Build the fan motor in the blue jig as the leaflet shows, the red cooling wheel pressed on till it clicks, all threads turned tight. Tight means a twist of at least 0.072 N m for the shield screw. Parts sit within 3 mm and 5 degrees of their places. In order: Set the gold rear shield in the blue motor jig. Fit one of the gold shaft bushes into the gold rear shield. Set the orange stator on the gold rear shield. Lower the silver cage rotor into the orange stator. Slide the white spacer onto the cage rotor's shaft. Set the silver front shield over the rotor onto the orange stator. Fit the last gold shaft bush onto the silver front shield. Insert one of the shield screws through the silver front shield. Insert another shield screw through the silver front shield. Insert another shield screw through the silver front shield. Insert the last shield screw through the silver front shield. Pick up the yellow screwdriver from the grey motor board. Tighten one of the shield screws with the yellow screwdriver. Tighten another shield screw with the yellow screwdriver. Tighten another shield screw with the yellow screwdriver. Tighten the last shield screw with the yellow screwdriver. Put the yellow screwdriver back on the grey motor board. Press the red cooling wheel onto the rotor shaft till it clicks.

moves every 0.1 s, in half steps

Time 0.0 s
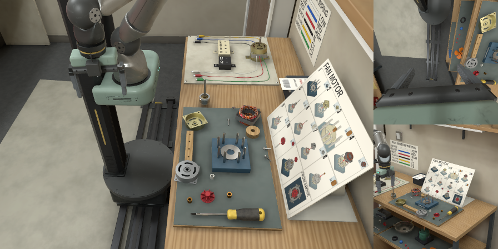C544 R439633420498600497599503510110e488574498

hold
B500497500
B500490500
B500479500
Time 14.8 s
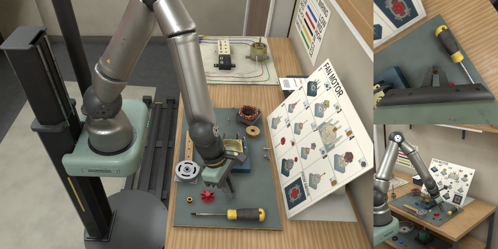C544 R529692377536591480450500413013e481568437

R504456537500490500500
R509450571499482502500
R510450595499476502500
R513452607502472501500
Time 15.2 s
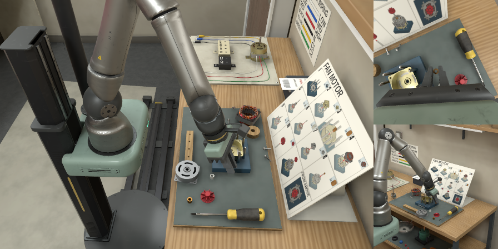C544 R531682394538591485464500407013e466561443

R513454611502470501500e416474504
R513462611500470500500e421478482
R510496580500478500500e469490487
R504534542500490500500
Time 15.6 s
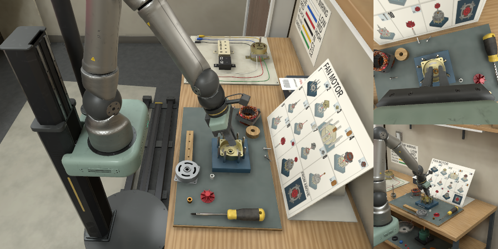C544 R533678414540591492482500402013e452557442

R503548516500496500500
R501540504
R500522500
R498508499
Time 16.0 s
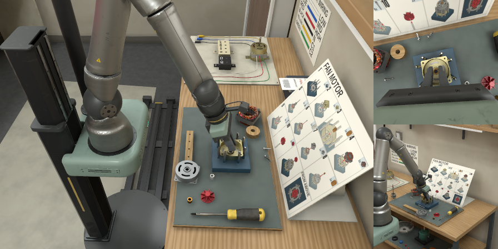C544 R533685415540591493483500402013e460559441

hold
hold
hold
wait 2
R500506500501500498500
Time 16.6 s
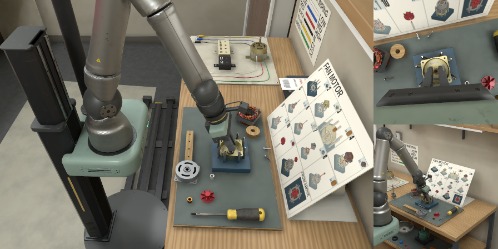C544 R533685415540591493483500402013e460559440

R500510500503500497500
R501510498
R500508500
R500508500
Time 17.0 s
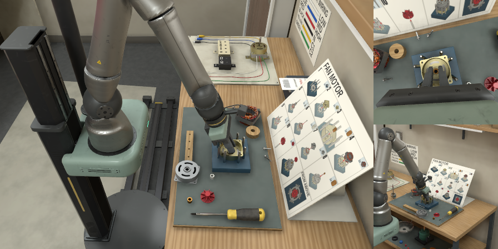C544 R533687415541591494483501402013e461559437

R500506500
hold
hold
R500502500500500500510
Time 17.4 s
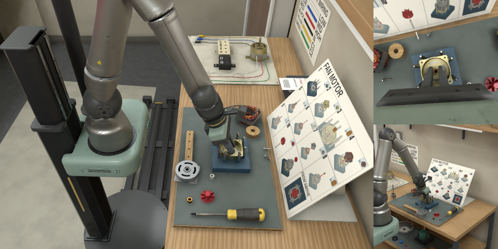C544 R533688415541591494483501402013e462559436

R500502500500500500508
hold
hold
R502498501
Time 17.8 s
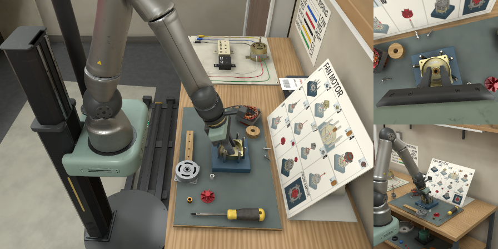C544 R533688415541591494482501402021e462559436

R502484501
R501466503500498500500
R505446517499488502500
R510436527499478502500
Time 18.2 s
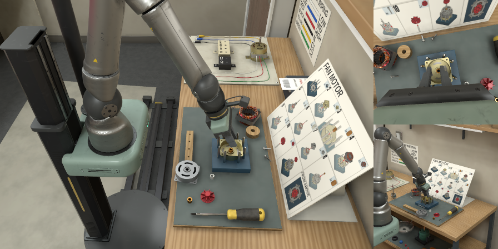C544 R534679418541591497489501401021e455558439

R521452554499456504500
R535478587497430508540
R545496605498416506540
R544502609502412501540
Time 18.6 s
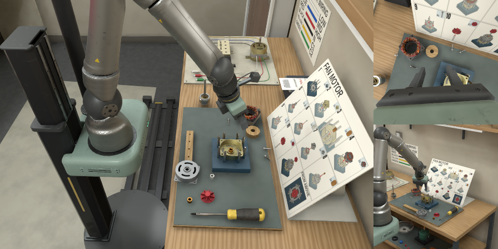C544 R541674434535593513533500406054e455558441

R544506609504412495538
R541510604505416493500
R530520577505440493500
R517530540503472497500
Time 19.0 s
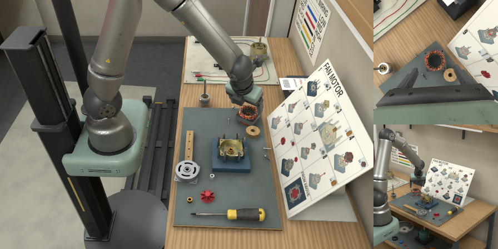C544 R550678456524591534581500442092e468562445

R507524515503492499500
R503510503501498498500
hold
hold
hold
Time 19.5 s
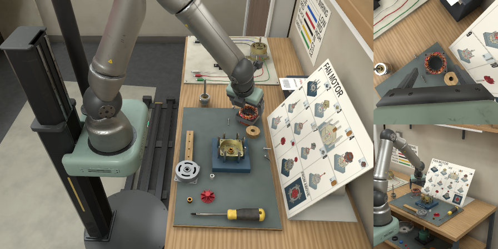C544 R550680457524591535582500443092e471564445

hold
hold
R502510505
R505520510
R508532513
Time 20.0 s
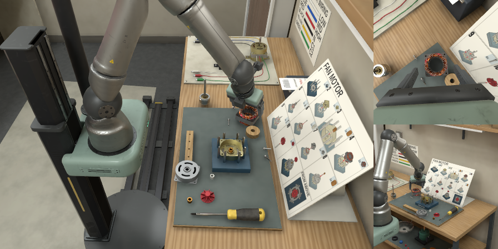C544 R551683458524591535582500443092e473565446

R510538512
R510536512
R508530513
R507524511
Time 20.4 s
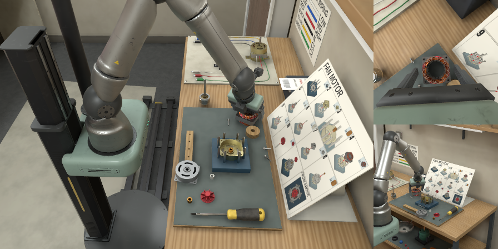C544 R553690461524591535582500443092e479568448

R504518506
R501510503
R500502500500500500471
R500500500
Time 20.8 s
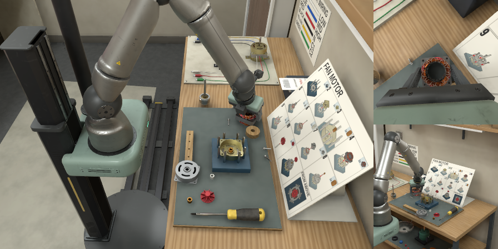C544 R553692461524591535582500443069e481569448

hold
hold
R500498500
R500486500500500500491e493496508
R500470500e480490508
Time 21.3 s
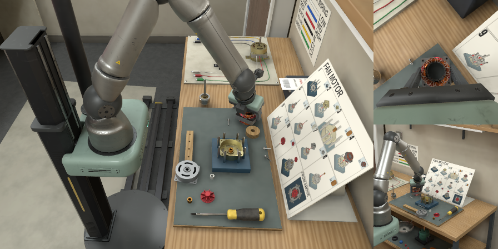C544 R553690461524591535582500443070e481569449

R495448490500508500500
R489430471499518502500
R475428444499534504500
R465440419497550503500
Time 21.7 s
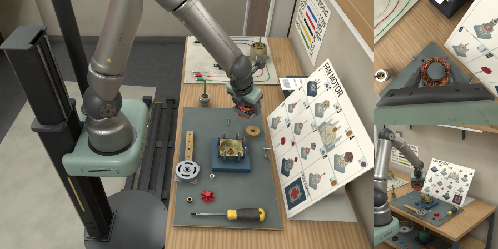C544 R549677452529592528569500428070e469563446

R458458404497560503500
R454472396499566504500
R455482395500566500500
R455486395499566496500
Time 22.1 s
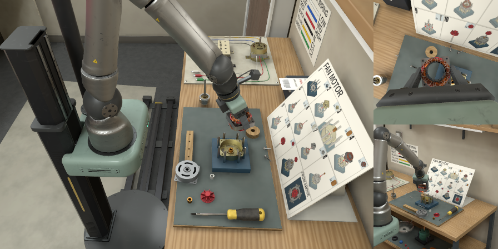C544 R540671430538592511527500404070e453557439

R457494402499562496500
R462504416501554496500
R478518450501532496500
R494526481
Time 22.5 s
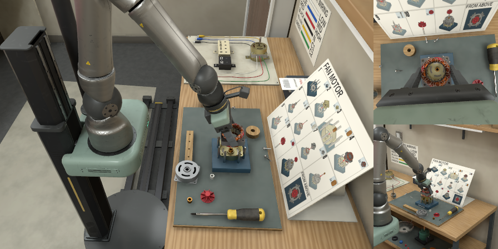C544 R533672416542591499496501400070e446556434

R501518496497502501500
hold
R498498499
hold
hold
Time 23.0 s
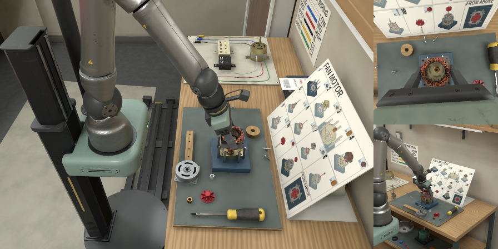C544 R533675415542591498495500400070e449556435

hold
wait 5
R500504500501500496500
R502510501
R500514500499500497500
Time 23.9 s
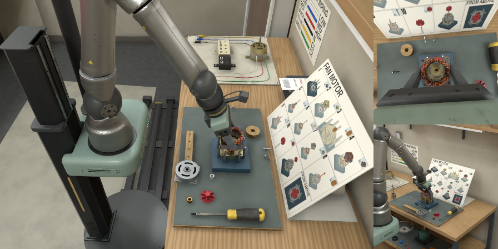C544 R533676415543590498495500400070e450556435

R500516500
R498522499
R500528500
R500524500
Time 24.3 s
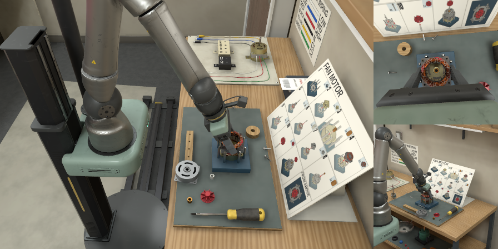C544 R533681415543590498495500400070e455557436

R500516500
hold
hold
hold
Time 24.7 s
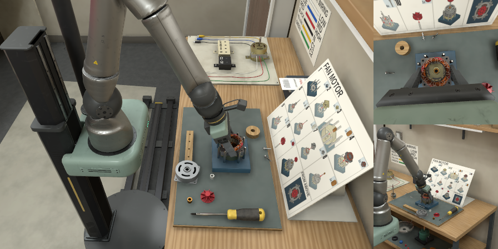C544 R533683415544590498495500400070e457558435

R500502500500502500510
R500502500500502500508
hold
hold
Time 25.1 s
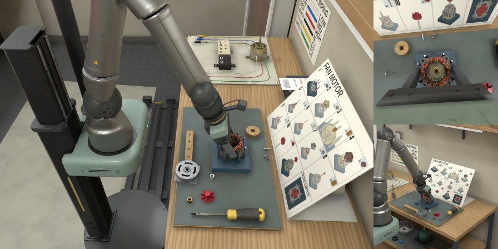C544 R533684415544590497494500400078e457558435

R500492500
R500478500
R496464511500496500500
R490456528501492503500
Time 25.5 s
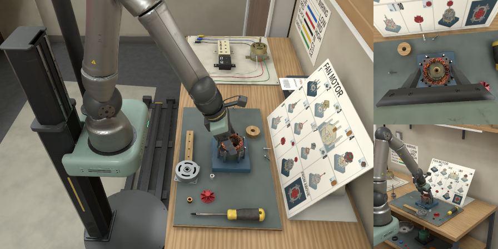C544 R533679416544590498496500400078e452557436

R485456541501488503500
R476462568501482503500
R467472586499478502500
R466476594499476504460
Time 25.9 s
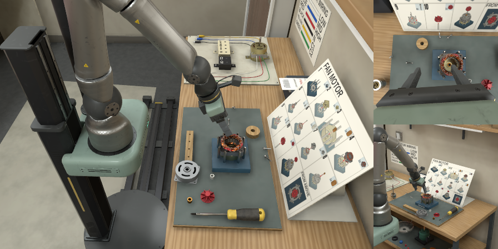C544 R528671430542591503509500400078e438555429

R462474605499474504460
R458474610499472504467
R458476610501470503500
R459478613501468503500
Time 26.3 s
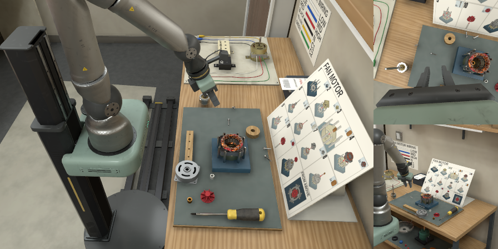C544 R520665453539592511529499404030e430555424

R459478613501468503500
R459482609502470501500
R460488605502472501500
R473500582501480503500
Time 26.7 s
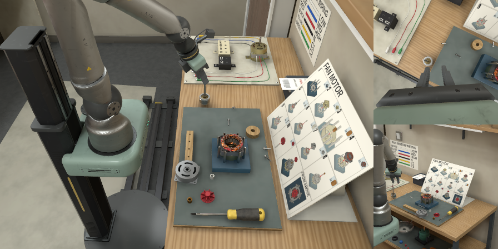C544 R511661477535592519550499414030e429555425

R491516543502490501500
R502522513502496501500
hold
hold
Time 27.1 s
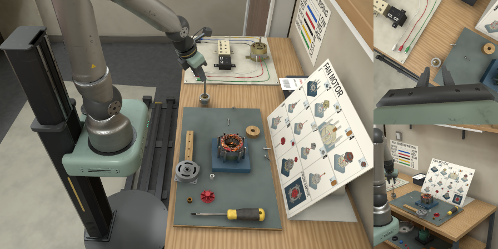C544 R510665483533592521554500416030e433555429

hold
hold
hold
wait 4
R505512504
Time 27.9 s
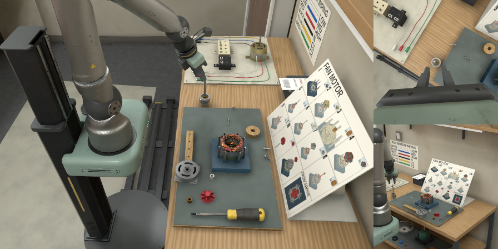C544 R510665483533592521554500416030e432555428

R508526507
R511538510498498499500
R513542511
R516540510500500500500
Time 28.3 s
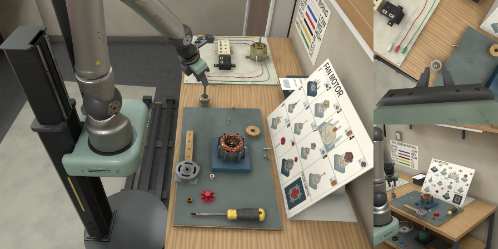C544 R513673485533592521555499416030e439555436

R514534507
R511528506
R507520505
R503510503
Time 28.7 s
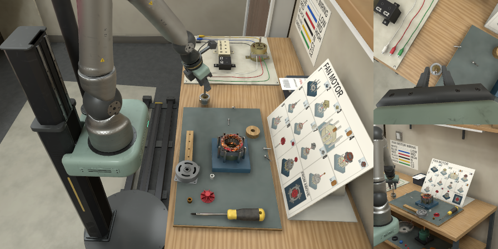C544 R515679486533592521555499416030e445556443

R500504500500500500470
hold
hold
hold
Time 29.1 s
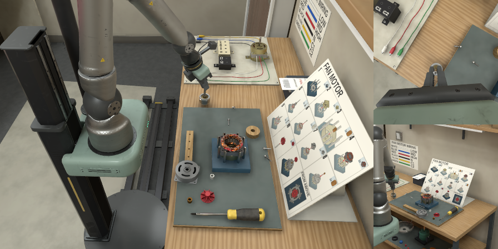C544 R515679486533592521555499416008e445556443

R500496500
R500484500
R501468496500502500500
R508452471500510500500
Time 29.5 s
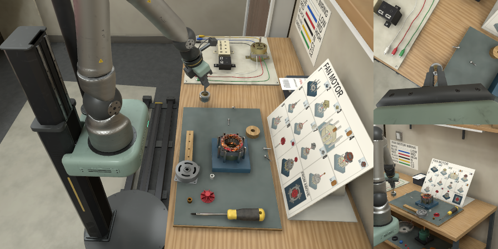C544 R515674485533592520553499415008e443555441

R515444440500518500500
R524446411499526502500
R527454395499532502500
R530462386499536502500
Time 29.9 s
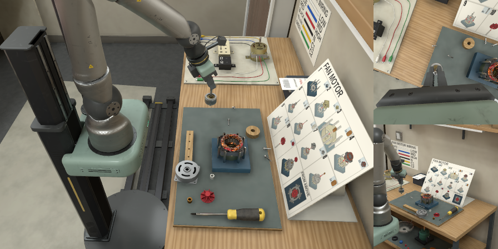C544 R519664468535593514538500407008e434555429

R531466384499536502500e476502466
R531470384500536500500
R532472382499536497500
R530472381499536497500
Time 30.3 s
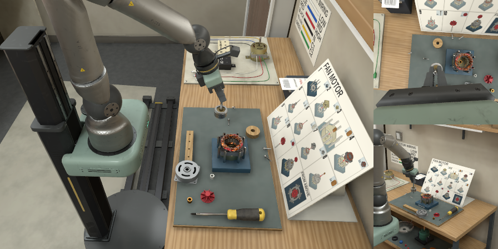C544 R526657442537593504511500401008e429555423

R530476381499536497500
R530482387499534497500
R527492401499530497500
R517510440501520498500
